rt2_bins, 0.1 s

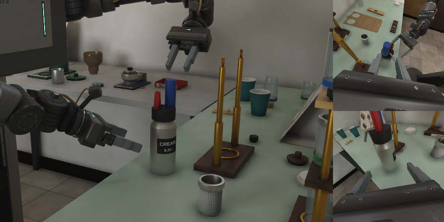R 523 -55 99, 54 72 -44, 80 -60 1, 99. L 573 100 263, 7 -78 -62, -100 -8 -1, 39. Camera 1044 -827 454, -46 84 -29, 88 48 2

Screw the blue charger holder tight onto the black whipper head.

1 128 128 128 128 128 128 24 128 128 128 128 128 128 164
